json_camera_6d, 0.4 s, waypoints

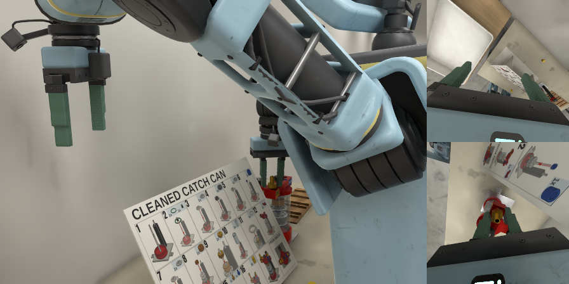R 156 107 1020, 1 98 22, -100 3 -9, 32. L -198 -19 578, 1 98 22, 10 -22 97, 110. Base. Camera 515, -2 -98 -21
{"right": {"position": [0.156, 0.107, 1.020], "rotation": [0.095, 0.214, -0.972, -0.995, 0.031, -0.091], "gripper": 0.032}, "left": {"position": [-0.198, -0.019, 0.578], "rotation": [-0.995, -0.012, 0.103, 0.103, -0.216, 0.971], "gripper": 0.110}, "base": [0.000, 0.000, 0.000]}

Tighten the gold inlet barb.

{"right": {"position": [0.156, 0.108, 1.020], "rotation": [0.853, 0.100, -0.513, -0.522, 0.187, -0.832], "gripper": 0.032}, "left": {"position": [-0.198, -0.018, 0.578], "rotation": [-0.995, -0.010, 0.103, 0.103, -0.215, 0.971], "gripper": 0.110}, "base": [0.000, 0.000, 0.000]}
